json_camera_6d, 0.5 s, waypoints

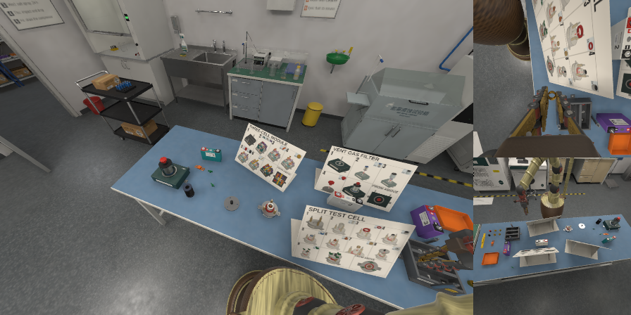R 661 357 545, 1 67 74, 36 -69 63, 17. Base. Camera 919, 0 -66 -75
{"arm": {"position": [0.661, 0.357, 0.545], "rotation": [-0.934, -0.256, 0.250, 0.358, -0.694, 0.625], "gripper": 0.017}, "base": [0.000, 0.000, 0.000]}

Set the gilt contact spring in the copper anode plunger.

{"arm": {"position": [0.493, 0.244, 0.584], "rotation": [-0.935, -0.260, 0.241, 0.354, -0.698, 0.622], "gripper": 0.013}, "base": [0.000, 0.000, 0.000]}
